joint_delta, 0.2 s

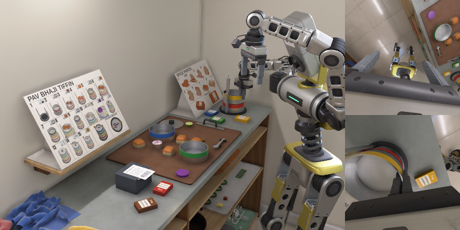R joints 86 136 -98 82 95 -80 100, -3 -686 105, 0 0 -100, -42 91 0, 3. L joints 158 13 -130 66 -26 106 -141, 389 109 508, 0 0 -100, 0 -100 0, 110. Torso joints 476. Base. Camera 1079 1347 928, -27 -88 -38, -96 30 0

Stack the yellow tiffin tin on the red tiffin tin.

R506499489497497509499497 L500500500500500500500500 B500500500
